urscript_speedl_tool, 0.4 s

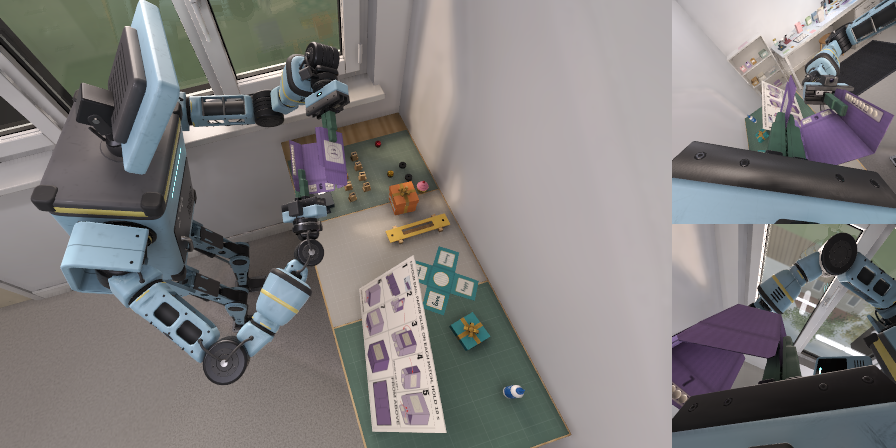R -138 715 547, -10 -37 92, -87 49 10, 1. L -51 632 594, 9 38 -92, -75 63 18, 0. Base. Camera 1142, -5 87 48, 100 6 0

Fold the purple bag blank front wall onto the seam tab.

speedl(in_tool([0.018, -0.015, -0.004, 0.00, 0.00, 0.64]), a=5) # right
rq_move(254) # right
speedl(in_tool([-0.027, 0.049, 0.004, -0.01, 0.00, 1.04]), a=5) # left
rq_move(255) # left
set_base([0.000, 0.000, 0.000])
